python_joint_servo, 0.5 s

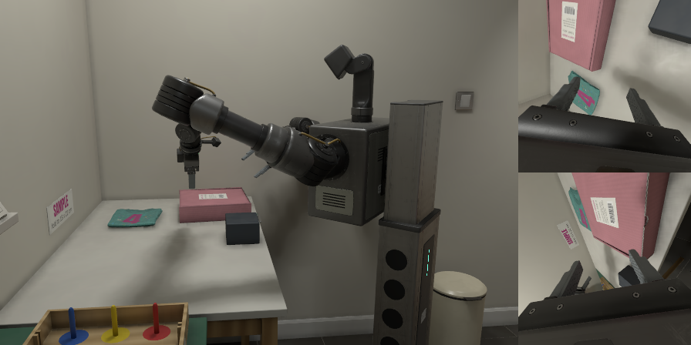R joints 77 49 -65 112 -50 1 6, 576 -130 186, 36 76 -54, -38 -41 -83, 80. L joints 129 46 -120 116 -48 8 30, 556 227 215, 39 -37 -84, -61 58 -54, 80. Torso joints 597. Base. Camera -487 1250 534, 58 -79 -21, -80 -59 0
right.servo_j([1.339, 0.851, -1.133, 1.950, -0.871, 0.022, 0.101])
right.gripper.move(0.080)
left.servo_j([2.246, 0.803, -2.098, 2.031, -0.836, 0.138, 0.530])
left.gripper.move(0.080)
torso.move(0.597)
base.move(0.000, 0.000, 0.000)

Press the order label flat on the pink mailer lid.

right.servo_j([1.338, 0.851, -1.133, 1.949, -0.871, 0.022, 0.101])
left.servo_j([2.243, 0.803, -2.096, 2.025, -0.836, 0.148, 0.529])
